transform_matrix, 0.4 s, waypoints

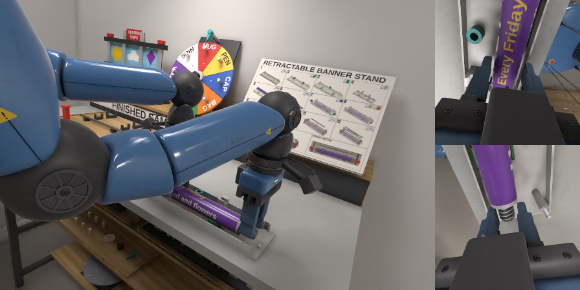R 516 -372 964, 0 0 -100, 100 -3 0, 30. L 518 -172 965, 0 0 -100, -100 3 0, 46. Base. Camera 106 -504 1258, 82 47 -32, 54 -83 15
right matrix: 0.027 1.000 0.003 0.516 1.000 -0.027 -0.001 -0.372 -0.001 0.003 -1.000 0.964; gripper: 0.030
left matrix: -0.027 -1.000 0.001 0.518 -1.000 0.027 -0.001 -0.172 0.001 -0.001 -1.000 0.965; gripper: 0.046
base: 0.000 0.000 0.000

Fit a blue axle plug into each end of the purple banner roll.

right matrix: 0.059 0.996 0.062 0.517 0.998 -0.061 0.020 -0.352 0.024 0.061 -0.998 1.014; gripper: 0.026
left matrix: 0.042 -0.999 0.028 0.531 -0.999 -0.043 -0.029 -0.161 0.030 -0.027 -0.999 1.014; gripper: 0.026
